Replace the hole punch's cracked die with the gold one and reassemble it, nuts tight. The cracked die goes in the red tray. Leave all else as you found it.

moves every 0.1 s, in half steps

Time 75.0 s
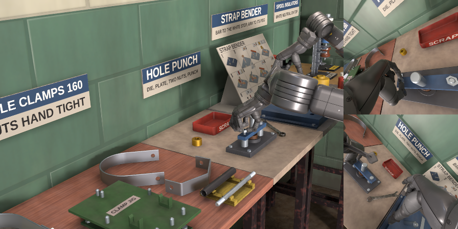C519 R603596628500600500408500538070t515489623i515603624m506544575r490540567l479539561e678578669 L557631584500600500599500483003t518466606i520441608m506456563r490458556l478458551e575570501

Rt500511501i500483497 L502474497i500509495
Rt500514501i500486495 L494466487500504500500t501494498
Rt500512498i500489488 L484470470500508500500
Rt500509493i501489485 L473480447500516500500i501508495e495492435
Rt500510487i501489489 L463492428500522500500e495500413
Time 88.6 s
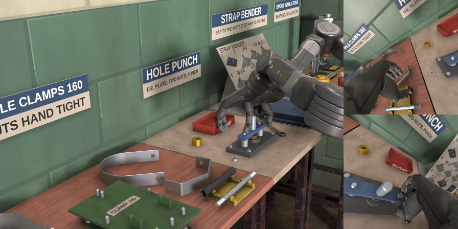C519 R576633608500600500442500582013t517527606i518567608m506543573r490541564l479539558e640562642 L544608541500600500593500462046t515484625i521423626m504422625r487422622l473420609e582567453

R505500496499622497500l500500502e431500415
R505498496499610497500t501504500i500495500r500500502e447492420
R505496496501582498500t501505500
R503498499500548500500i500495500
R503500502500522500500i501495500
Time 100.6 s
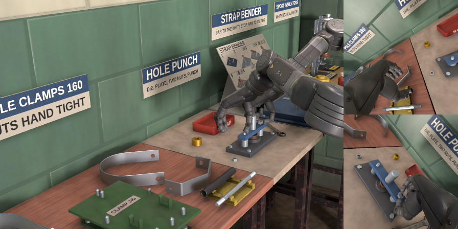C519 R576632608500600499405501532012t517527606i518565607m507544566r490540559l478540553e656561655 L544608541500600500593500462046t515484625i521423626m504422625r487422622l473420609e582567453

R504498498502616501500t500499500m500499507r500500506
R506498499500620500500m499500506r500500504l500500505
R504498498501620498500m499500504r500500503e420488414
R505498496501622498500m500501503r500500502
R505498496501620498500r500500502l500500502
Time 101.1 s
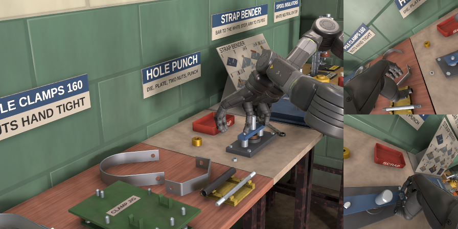C519 R576632608499600500479500598013t517527606i517567607m506544573r490540564l478540558e637557636 L544609541500600500593500462046t515484625i521423626m504422625r487422622l473420609e582567453

R505498496501612498500t500504500i500497500m500500501r500501502
R504500498501586498500t500505500i500496500
R504500498500554500500i500496500
Ri501495500l501500500
R503498502500492500500i501495500
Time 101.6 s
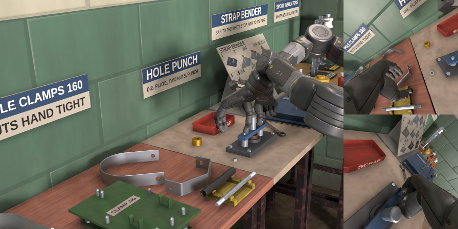C519 R576633607500600500532500595006t517532606i518562608m506543574r490540566l479539559e629562627 L544608541500600500593500462046t515484625i521423626m504422625r487422622l473420609e582567453

R502498504500444500500t500501500i500498500e522482521
R502498504500402500500t500502500i500501500
R502496504500382500500t500501499i500497498
R502498504500380500500t500505497i501492496m500500497r500500497l500500498
R499498504500382500500t501508495i502488494e571498577
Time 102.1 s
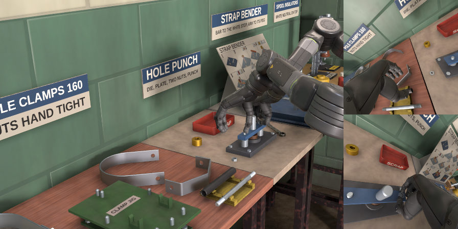C519 R576633608500600500449500586004t518533606i518560607m506543572r490540564l479539558e639558638 L544608540500600500593500462046t515484625i521423626m504422625r487422622l473420609e582567453

R501496503500380500500t501509495i502490495m500500497r500500497l500500497
R499496502500380500500t501510496i502490496m500500497r500500497
R500496500499384502500m500500497r500500497l501501498e577530572
R500496500499398502500m500500497r500500497l501501498e563520550
R500496500499410502500m500500497r500500497l500501498
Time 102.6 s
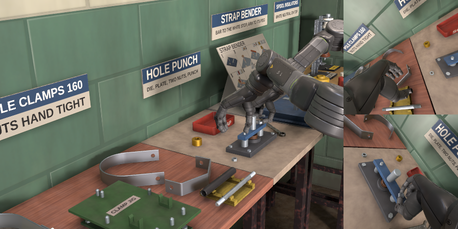C519 R576633608500600501400500506003t518533606i519559608m506543568r490540560l479540555e657562655 L544608541500600500593500462046t515484625i521423626m504422625r487422622l473420609e582567453

R498496499497422501500t501506497i501494497m500500499r500500499l500500499
R497496501497440501500t500501499i500499499m500500501r500500501l500499501e517522518
Rt500499500i500501500m500500502l500500501
R502498501500518500500t500498500i500501500l500500501e496492495
R502498501500558500500t500497501i500501500
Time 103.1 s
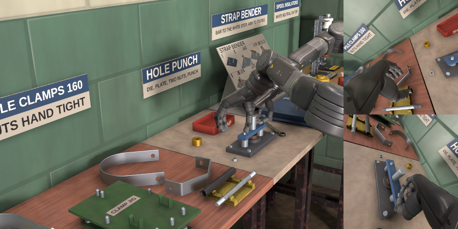C519 R575632608500600500403500478006t518532606i519561608m506543568r490540561l479540555e661565659 L544608541500600500593500462046t515484625i521423626m504422625r487422622l473420609e582567453

R503498499500578500500t500497501i500502500
R504498498502592501500t499496500i499504500
R504498498500604500500t499498499i499504500m500500501r500500501l500500501
R504496498500614500500m500500503r500500502l501499502
R503496499500618500500m500500504l501499503e421476420
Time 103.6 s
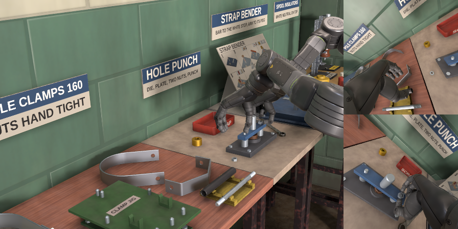C519 R576632608500600499423500564012t517528606i518566608m506543570r491540562l479540557e650558649 L544608541500600500593500462046t515484625i521423626m504422625r487422622l473420609e582567453

R504498498501622498500i500501500m500500504r500500502
R504498498501620498500r500500502l500500502
R505498496501620498500m500500502r500500502
R505498496501616498500t500503500i500497500r500500502l500500501
R505500496501590498500t500505500i500495500
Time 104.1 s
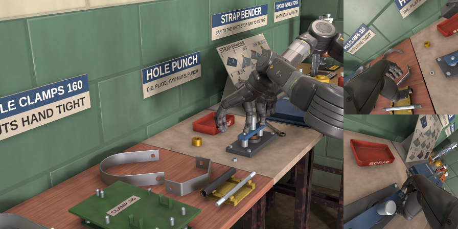C519 R576632608500600500515500599010t517529606i518565608m506543574r491540565l479539559e632559630 L544608540500600500593500462046t515484625i521423626m504422625r487422622l473420609e582567453

R504500498500558500500i500495500e473514468
R503498499500528500500i501495500
R503498502500500500500i500500499
R503500502500454500500t500499500i500499499
R502498504500410500500t500501499i500495498m500500499
